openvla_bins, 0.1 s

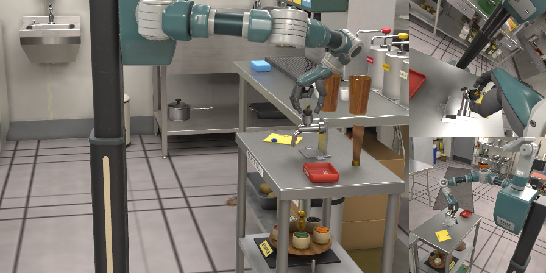R 312 -83 1988, -1 96 29, -100 -3 8, 35, tips 15 22 124, 23 71 125, 6 72 125, -9 40 66, -21 39 59. Base. Camera 652, 1 -96 -30

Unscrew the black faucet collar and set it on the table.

127 128 128 127 169 139 92 128 128 128 128 128 128 128 128 128 128 128 128 128 128 128 128 128 128
